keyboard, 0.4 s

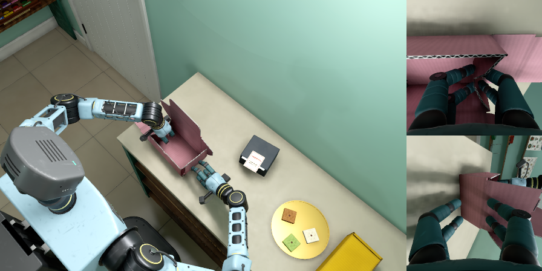R -5 1207 478, -59 41 70, -31 -91 27, 44, tips 18 -30 131, 19 30 131, -19 30 131, -19 -30 131. L -150 1230 648, 13 98 14, -65 -3 76, 0, tips 17 7 130, 19 -5 125, -19 0 126, -19 14 132. Base. Camera 1270, 0 89 46, 100 -1 0

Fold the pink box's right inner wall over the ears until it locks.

R> a21 r20 w20 i2 l2
